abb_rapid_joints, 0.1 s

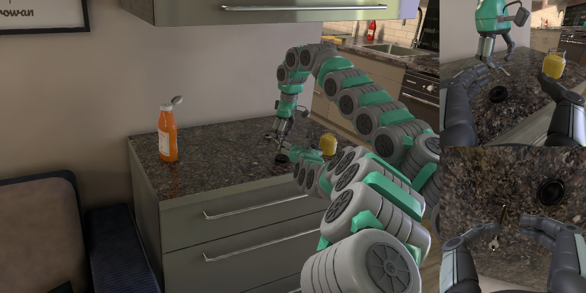R joints 39 24 -5 0 4 36 -121, 724 -601 52, 4 -2 -100, -7 100 -2, 28, tips 0 -26 130, 12 19 131, -12 19 131. L joints -18 18 -30 16 25 -10 93, 623 -529 83, 59 -80 -11, -80 -58 -13, 83, tips 0 51 145, 12 -50 147, -12 -49 147. Camera 143 466 589, 57 -69 -44, -76 -64 2
T_ROB_R: MoveAbsJ [38.7,23.7,-5.5,-0.3,3.9,35.7,-120.8], vmax, fine, tool0;
T_ROB_R: g_MoveTo 28.3;
T_ROB_R: Set_thumb [0.0,-26.4,129.8];
T_ROB_R: Set_index [11.5,18.6,130.7];
T_ROB_R: Set_middle [-11.5,19.3,130.8];
T_ROB_L: MoveAbsJ [-18.0,18.3,-29.5,16.0,25.1,-10.5,93.2], vmax, fine, tool0;
T_ROB_L: g_MoveTo 83.2;
T_ROB_L: Set_thumb [0.0,50.7,145.3];
T_ROB_L: Set_index [11.5,-49.8,146.6];
T_ROB_L: Set_middle [-11.5,-49.5,146.7];

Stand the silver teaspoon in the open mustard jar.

T_ROB_R: MoveAbsJ [38.0,24.0,-5.1,-0.5,2.9,35.5,-117.1], vmax, fine, tool0;
T_ROB_R: g_MoveTo 21.8;
T_ROB_R: Set_thumb [0.0,-21.1,129.6];
T_ROB_R: Set_index [11.5,18.4,130.9];
T_ROB_R: Set_middle [-11.5,18.2,130.9];
T_ROB_L: MoveAbsJ [-15.3,18.4,-29.5,15.4,23.2,-10.3,95.5], vmax, fine, tool0;
T_ROB_L: g_MoveTo 83.8;
T_ROB_L: Set_thumb [0.0,51.3,145.2];
T_ROB_L: Set_index [11.5,-50.1,146.6];
T_ROB_L: Set_middle [-11.5,-49.8,146.7];
